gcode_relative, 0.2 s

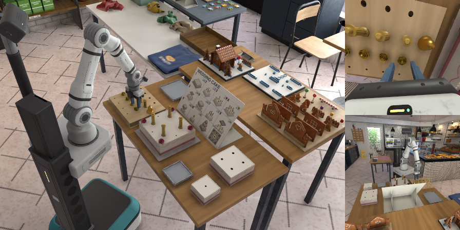R 444 -51 78, 0 0 -100, -14 -99 0, 44. Base. Camera -712 -1073 1330, 63 41 -66, 55 -84 1

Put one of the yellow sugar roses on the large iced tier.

G91 G1 X0.1 Y0.1 Z-3.0
